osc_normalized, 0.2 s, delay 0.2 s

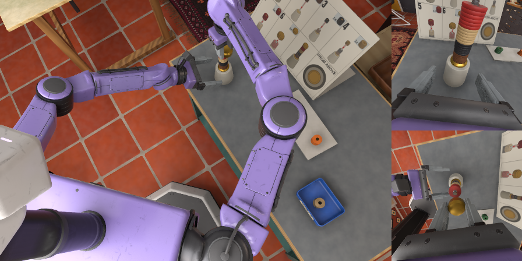R 635 -117 222, 0 0 -100, 72 -69 0, 39. L 629 -66 69, 49 -74 -47, -83 -55 1, 94. Base. Camera 131 -242 1070, 25 17 -95, 25 -96 -11

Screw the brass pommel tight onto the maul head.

[0.000, 0.000, 0.000, 0.000, 0.000, 0.000, 0.38, 0.045, -0.070, -0.043, 0.000, 0.000, 0.000, -1.00, 0.000, 0.000, 0.000]
